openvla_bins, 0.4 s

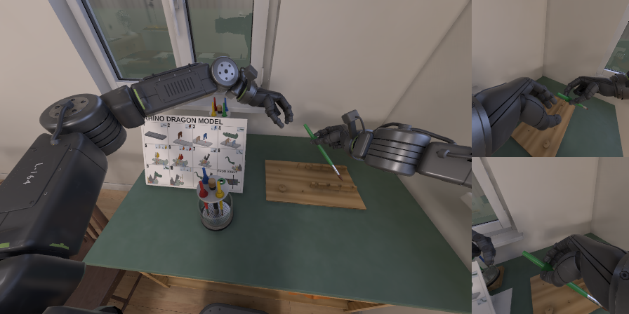R 229 -51 475, -56 10 82, 68 -51 53, 14, tips 13 25 104, 20 52 105, 5 51 106, -8 34 51, -18 33 46. L 133 -97 458, 52 85 10, -72 50 -49, 19, tips 12 -23 105, 20 -55 105, 5 -55 105, -8 -34 55, -18 -33 50. Base. Camera 1396, 0 -72 -69

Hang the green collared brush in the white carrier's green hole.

129 128 128 128 128 128 1 128 128 128 128 128 128 128 128 128 128 128 128 128 128 128 150 115 137 112 133 116 61 128 128 128 128 128 128 128 128 128 128 128 128 128 128 128 128 128 128
